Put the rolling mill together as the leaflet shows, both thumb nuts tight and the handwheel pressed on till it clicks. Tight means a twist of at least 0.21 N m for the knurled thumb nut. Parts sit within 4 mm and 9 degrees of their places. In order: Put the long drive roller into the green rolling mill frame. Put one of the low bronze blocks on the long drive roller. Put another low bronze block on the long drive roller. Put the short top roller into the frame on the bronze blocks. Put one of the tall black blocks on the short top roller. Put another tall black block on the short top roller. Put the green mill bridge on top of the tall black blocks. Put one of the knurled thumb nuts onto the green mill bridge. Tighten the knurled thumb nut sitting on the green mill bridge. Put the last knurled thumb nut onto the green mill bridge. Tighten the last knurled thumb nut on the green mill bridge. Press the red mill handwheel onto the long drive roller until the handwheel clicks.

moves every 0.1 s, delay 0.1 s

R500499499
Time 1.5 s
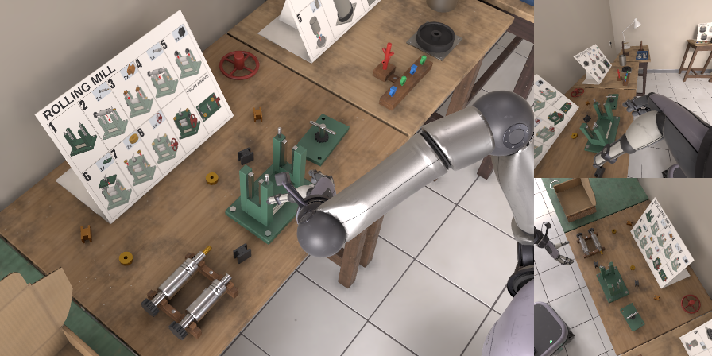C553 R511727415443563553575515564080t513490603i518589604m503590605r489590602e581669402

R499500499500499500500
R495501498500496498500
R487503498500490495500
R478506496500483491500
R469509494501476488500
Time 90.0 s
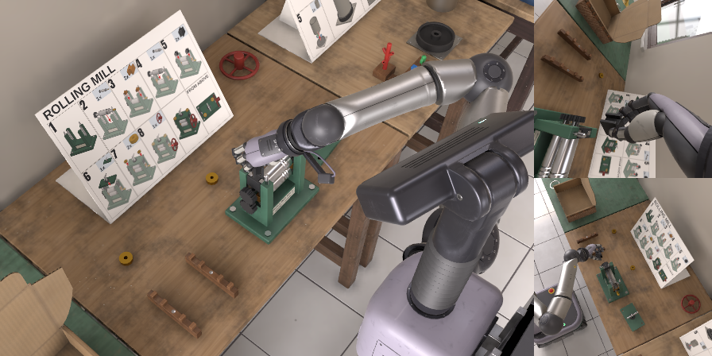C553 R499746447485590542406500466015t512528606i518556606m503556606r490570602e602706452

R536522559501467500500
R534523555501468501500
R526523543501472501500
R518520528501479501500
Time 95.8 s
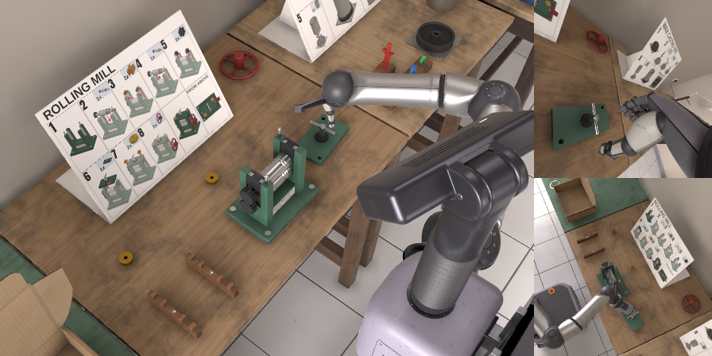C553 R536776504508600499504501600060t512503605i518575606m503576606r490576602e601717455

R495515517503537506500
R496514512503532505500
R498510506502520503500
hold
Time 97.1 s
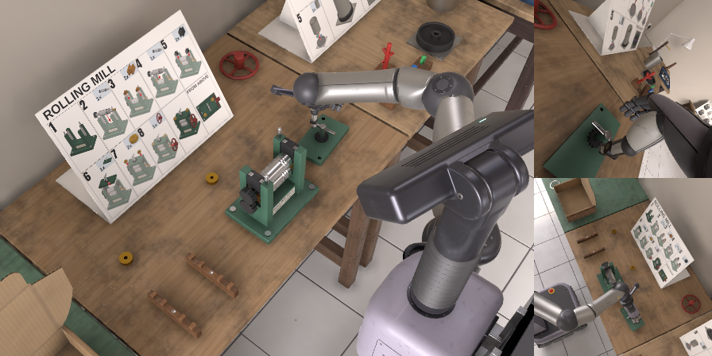C553 R532790512500600500556500583060t512503605i518575606m503576606r490576602e581717459

R500525499e493513502
R500522499
R500519499
R500512499
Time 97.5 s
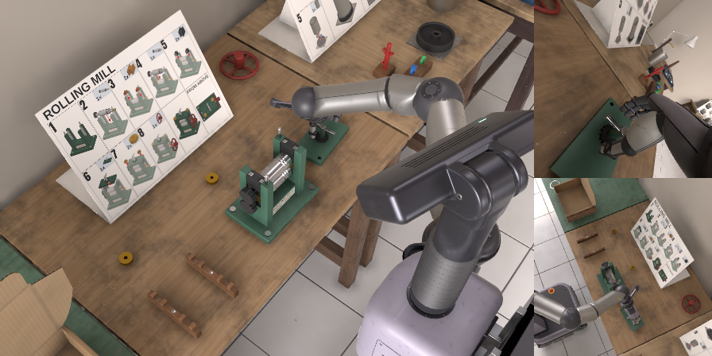C553 R532798512500600500556500583060t512503605i518575606m503576606r490576602e579720459

hold
hold
hold
Ri500494500r500494500
Ri500486501r500486500
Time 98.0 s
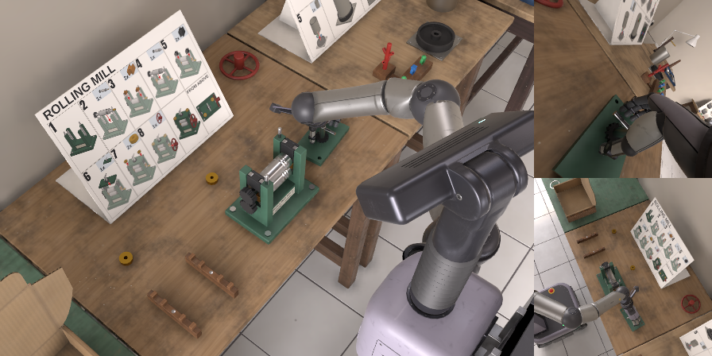C553 R532802512500600500556500583060t512503605i518575606m503576606r490576602e578722459

Ri501489501r498486500
Ri501483498r499484497
Ri501483497r500484496
Ri500484496r501485495
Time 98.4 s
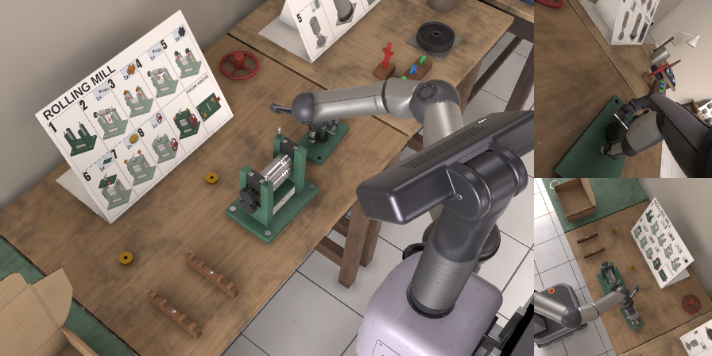C553 R532802512500600500556500583053t512503605i519561606m503576606r488560602e578722459

Ri498484494r502486493
Ri498485493r502486492
Ri498486492r502487491
Ri499490492r502489490
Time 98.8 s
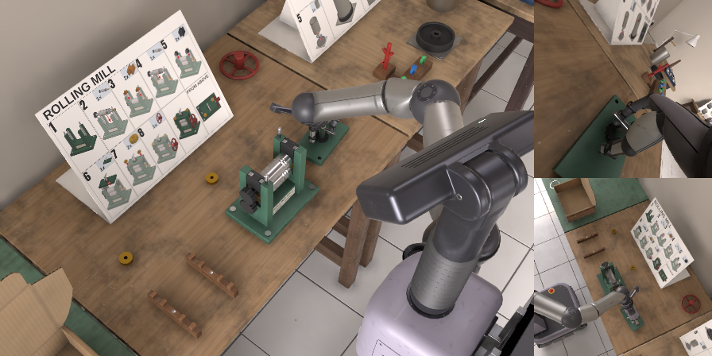C553 R532801512500600500556500583041t512503605i518537598m503576606r491539592e578722459

Ri499493494r502490489
Ri499496495r501491489
Ri499497495r500491489
R499497498i500498496r499492488
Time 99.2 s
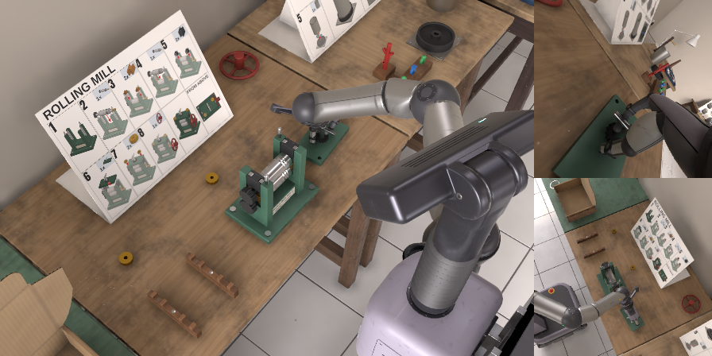C553 R533802512500600500556500583037t512503605i516528591m503576606r492530584e578722459

R499498498i500498496r498492488
R500499498i500499496r499493489
R500500498i500499496m500501500
R500500498i500499496m501502500
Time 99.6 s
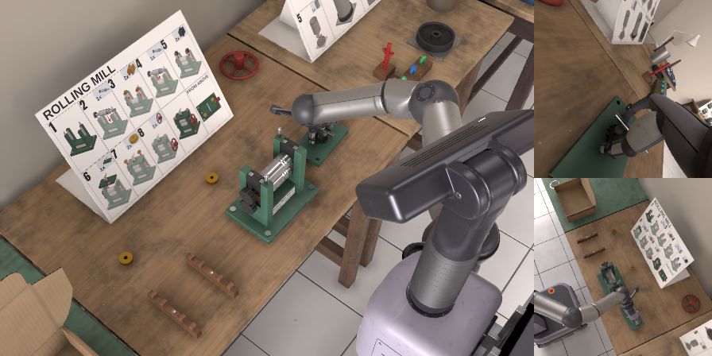C553 R532803512500600501556499583035t512503605i516526585m503576605r491525580e578722459

R500499498t500499500i500499496m501503500
R500497498t500499499i500499495m501504500
R500494499t500498499i500500495
R500491499t500497499m501504501
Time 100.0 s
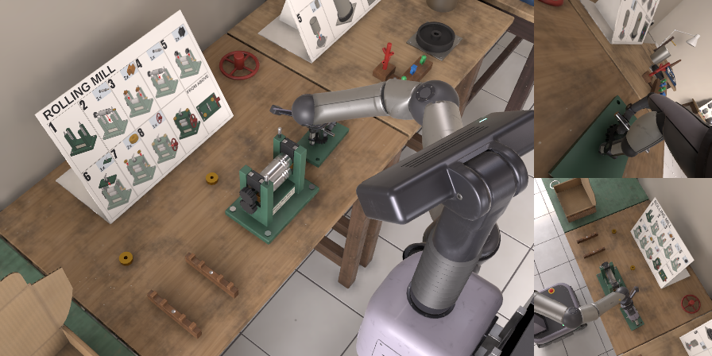C553 R532803512500600501556499583035t513503605i516525581m504576605r491525580e578722459

R500486499t500498499i499499494
R500482498t500498500i499498493m500502502
R500476498
R500466498
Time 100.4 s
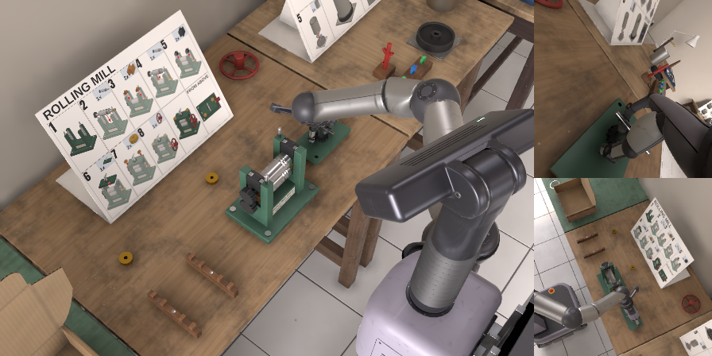C553 R532800512500600501556499583039t513502604i516527580m504580606r491524579e579720459

R500454498t500501501m499495498
R499443498m498495498e514484497
R500434498499501500500t499502502m498494498
R499428497499502500500m499494498
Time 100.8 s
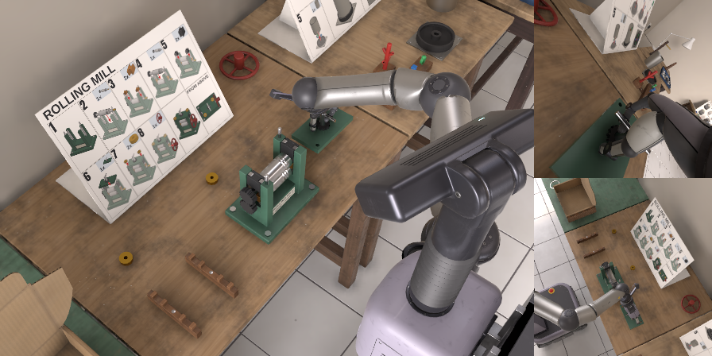C553 R532785512500600501556499583036t513503605i516527580m503576604r491524579e584715458

R497425493t499500501m500496500
R493426487500502500500t499498499m502498501
R484434475500503499500e495479494
R475445463
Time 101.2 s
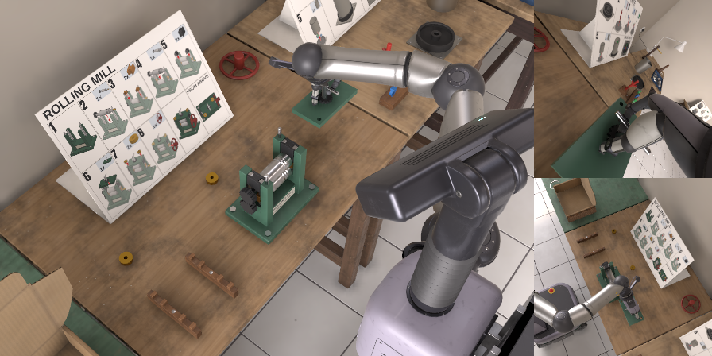C553 R531763510500600500557500582033t513504606i516527580m503572604r491524579e586708457

R467461451499503499500
R462473444e475474491
R460485439500502500500e468467486
R460493439500502500500e464466482
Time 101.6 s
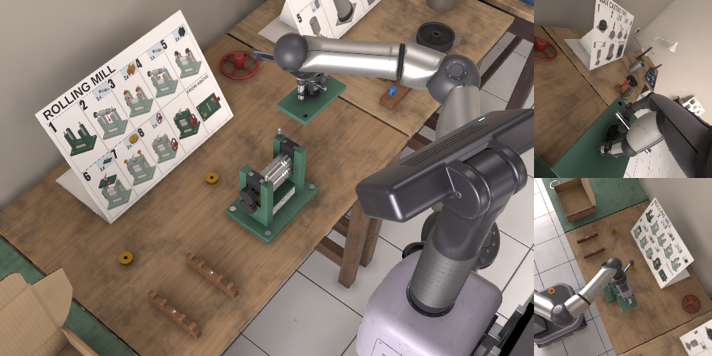C553 R520748493500600500560500580033t512503605i516527580m504572604r491524578e577698453

R461498439500503500500e461469480
R463502443e460477480
R471505454499502500500e467486485
R480507468
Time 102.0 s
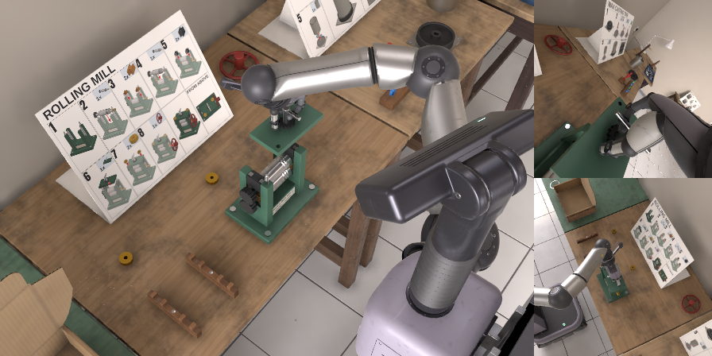C553 R508748474500600501562499578033t512503605i516527580m504572604r491524578e567690447

R490505483
hold
R500497497
hold
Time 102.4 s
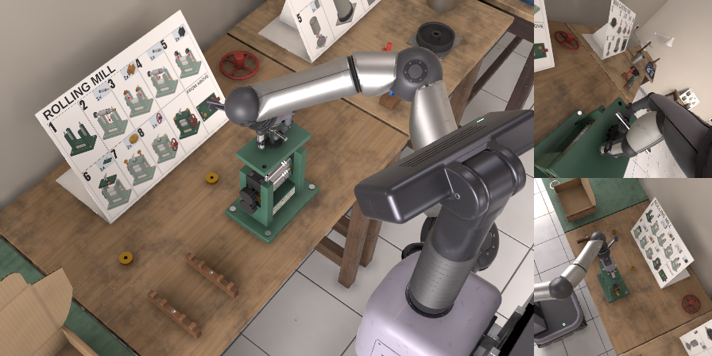C553 R503752466500600501563499578033t512503605i516527580m504572604r491524578e561689445

hold
R500495498499500500500
R501496498
R501500498501496502500
R501504499503492504500
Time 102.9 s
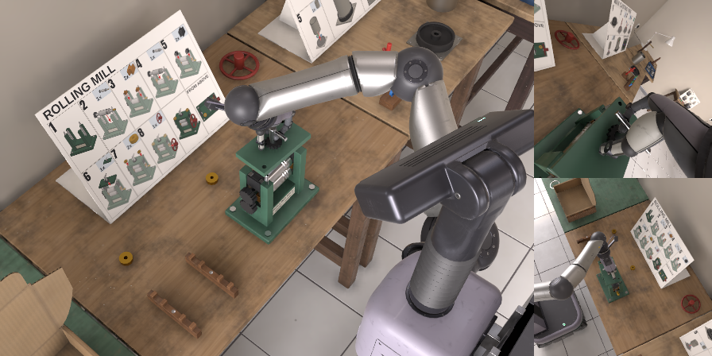C553 R503752466500600500563500578033t512503605i516527580m504572604r491524578e561689445

R501503499502493504500
R501499498501496502500
R500496498
hold
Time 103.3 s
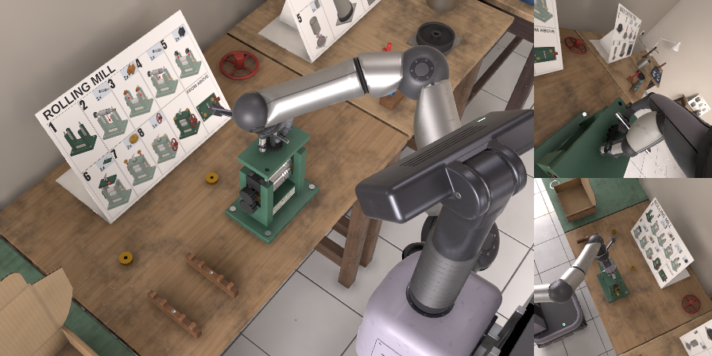C553 R503754466496600503557500582033t512503605i516527580m504572604r491524578e564689446

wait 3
R501495498
R502495497
hold
hold
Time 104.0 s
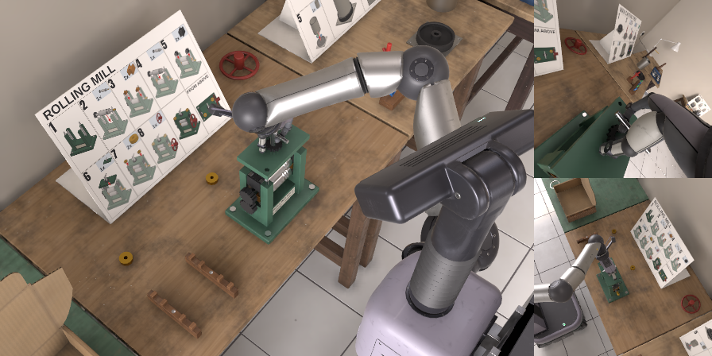C553 R503754466496600503557500582033t512503605i516527580m504572604r491524578e564689446

hold
hold
R499497499
R499499499501500501500
R499501499
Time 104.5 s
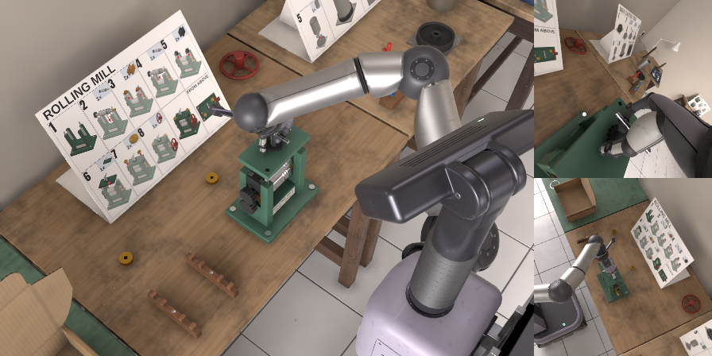C553 R503754466496600503557500582033t512503605i516527580m504572604r491524578e564689446

R500502498
R500502498
R501502497
hold
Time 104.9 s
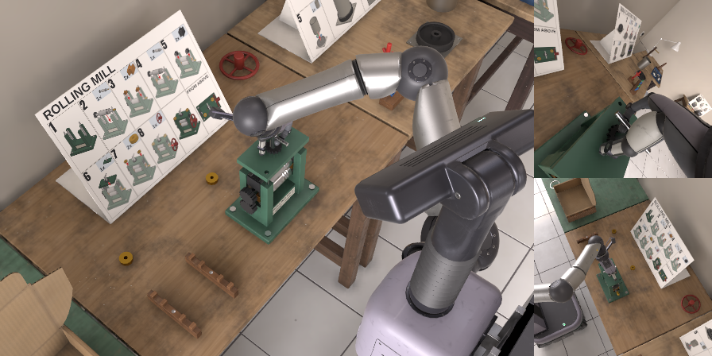C553 R502756467495600504557500582033t512503605i516527580m504572604r491524578e563689446

hold
hold
R500501498
R500506498
R500509498
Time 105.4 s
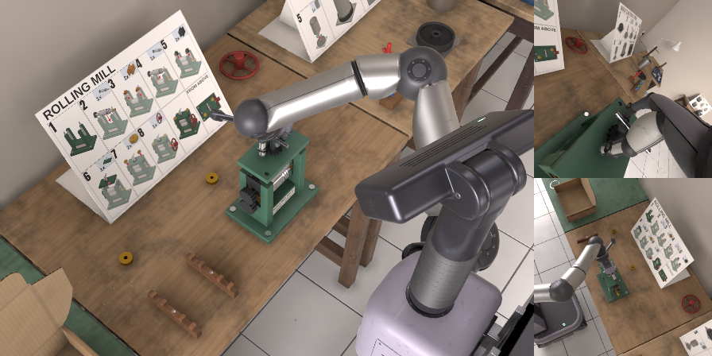C553 R503757466495600504557500582033t512503605i516527580m504572604r491524578e563689446

R500508499
R501506498
R501504498
R501501498
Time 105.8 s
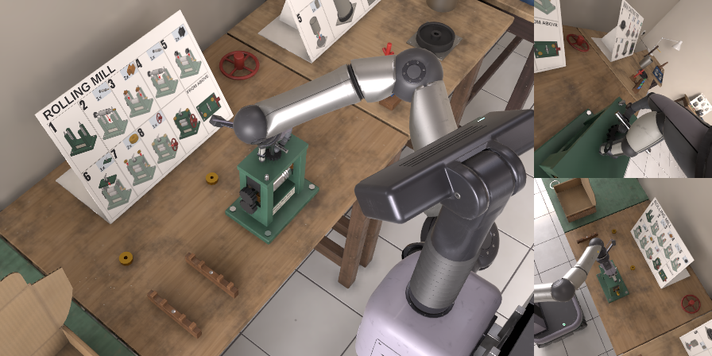C553 R502762467495600504557500582033t512503605i516527580m504572604r491524578e562691447

Rt501499500m499507501
Rt502499500m499510501
Rt503498500m499511501
Rt504498500m499511501
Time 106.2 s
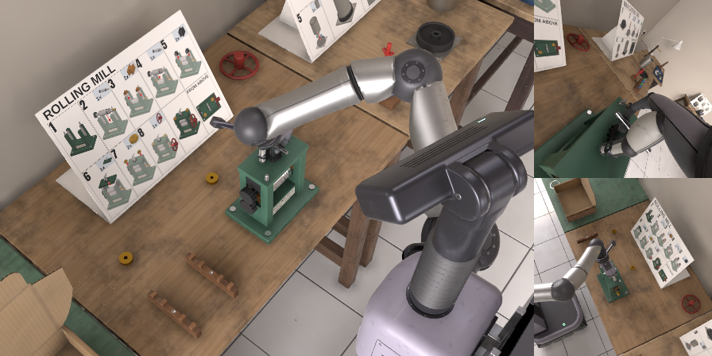C553 R502762467495600504557500582034t512503605i516527580m503574604r491524578e561691447

Ri500502505r500504508
Rt505498500i501507509r500510511
Ri502510510m500504502r500510511
R500503499500500500500t499500500i502511510m501497502r502512510
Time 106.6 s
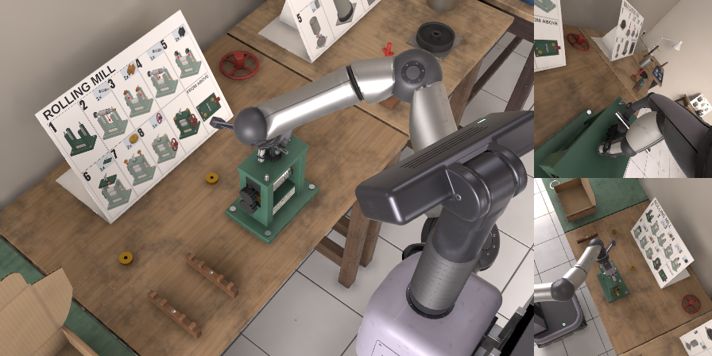C553 R503762466496600504557499582041t515502605i516529584m503582605r490527584e561691447

Rt497500500i501512509m502490502r501513509e500504503
Rt496500500i500513508m502489501r500514508
Ri501514507m501490501r502515507
Ri501515506r502515505
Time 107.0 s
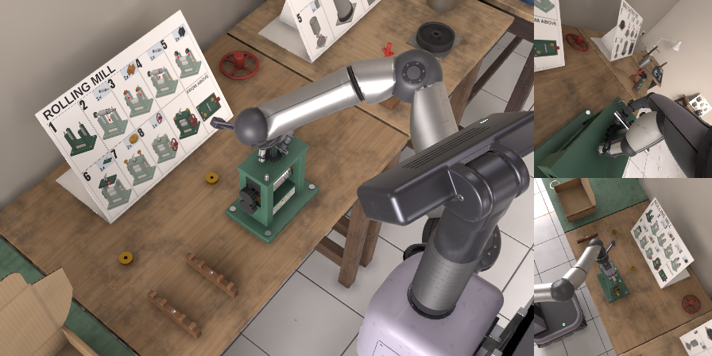C553 R503762466496600505557498582048t514501605i518544597m504581606r492544597e561692447

Ri502512504r502515504
Ri501509503r501512503
Ri501506502r500507502
Ri500505502
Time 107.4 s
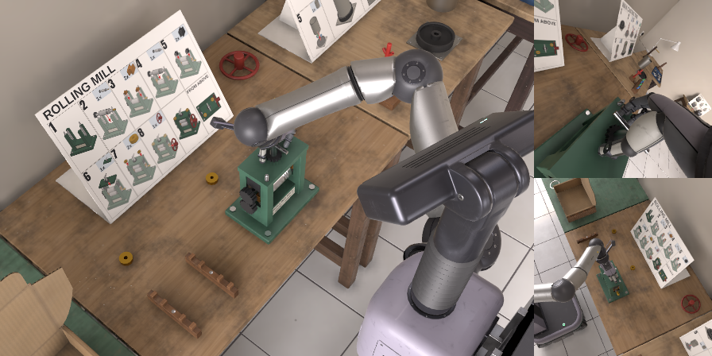C553 R503762467496600505557498582056t513501605i519560603m504580606r494562603e561692447

hold
Ri500502501
R499502498t500503500i498504501m499498499r496505498
R499493498t500504500m499490499
R499481498m499489499
